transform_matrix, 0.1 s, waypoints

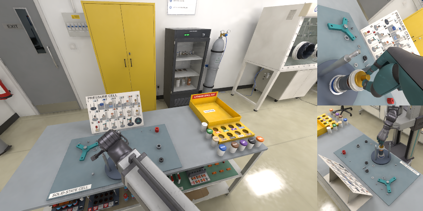R 454 435 178, 15 -14 -98, 77 63 3, 0, tips 15 34 122, 16 62 122, 7 32 70, -8 29 64, -18 31 56. Base. Camera 41 177 757, 82 4 -57, 5 -100 0
matrix: -0.615 0.773 0.155 0.454 0.760 0.634 -0.143 0.435 -0.209 0.030 -0.977 0.178; gripper: 0.000; thumb: 0.015 0.034 0.122; index: 0.016 0.062 0.122; middle: 0.007 0.032 0.070; ring: -0.008 0.029 0.064; little: -0.018 0.031 0.056
base: 0.000 0.000 0.000

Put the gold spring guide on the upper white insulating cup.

matrix: -0.615 0.774 0.152 0.464 0.760 0.633 -0.144 0.426 -0.208 0.027 -0.978 0.218; gripper: 0.005; thumb: 0.015 0.028 0.122; index: 0.015 0.068 0.123; middle: 0.007 0.032 0.072; ring: -0.008 0.029 0.067; little: -0.017 0.031 0.059
